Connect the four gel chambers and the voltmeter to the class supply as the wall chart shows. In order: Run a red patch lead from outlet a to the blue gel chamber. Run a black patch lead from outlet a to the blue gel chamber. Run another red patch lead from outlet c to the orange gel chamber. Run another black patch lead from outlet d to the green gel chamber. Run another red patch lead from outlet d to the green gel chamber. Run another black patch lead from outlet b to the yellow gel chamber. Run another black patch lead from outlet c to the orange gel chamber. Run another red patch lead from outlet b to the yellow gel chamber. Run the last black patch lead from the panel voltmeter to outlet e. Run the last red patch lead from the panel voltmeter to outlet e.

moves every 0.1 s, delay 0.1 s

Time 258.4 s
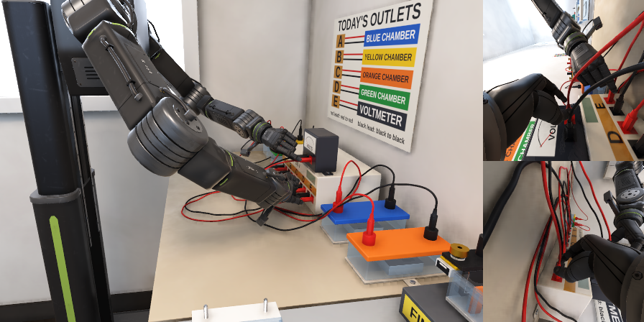C518 R538594458576555535468484593000t516532604i514553606m505537553r491536547l482535543e472532376 L537569471582553479502534594008t513473604i513442605m506463560r491466555l481466547e456540559

Rt498491501i499505500m500499506r500499505l500499503 Lt498512501
Ri499501500m500499506r500499504l501498504 Lt498513501m500500501l501500501
R498498502t499497500i499499500m500500504l501498504 L499500504t498514501
R493493500m500500503r500499503 L494495505t498515501
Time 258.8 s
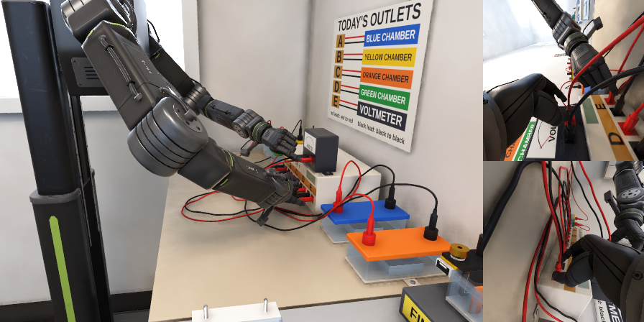C518 R538594458576555535468484593012t514523604i514559605m505536559r491534551l482534546e472532376 L537569471582553479502534594009t513474603i513442605m506463562r491466555l481466548e456540559

R487486498t499499500 L488488505l500500501
R480476496l500500502 L480478503500501500500t498514501
R475467495r500500502 L474469499500502500500
R470459494500501500500 L470459494499503499500t500505501
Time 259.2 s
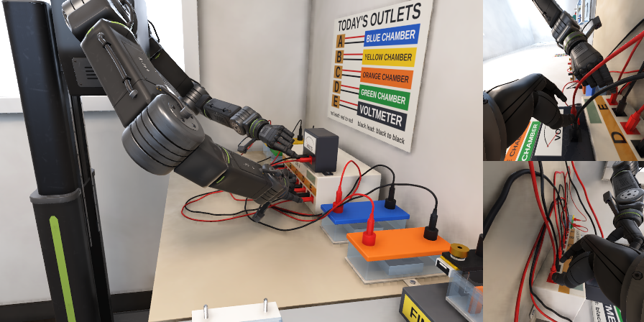C518 R535591458576555535468484593013t513521604i513558605m505536562r492533554l482533549e470530372 L534566472582553479502534594019t512484604i513442605m506463562r491466555l482466549e454540561

R467454494 L468453490t501493500l501501500
R467450495 L468449487t502490500
R467449497 L469448487500500500500
R468448500501499500500 L469449488500499500500t501495500
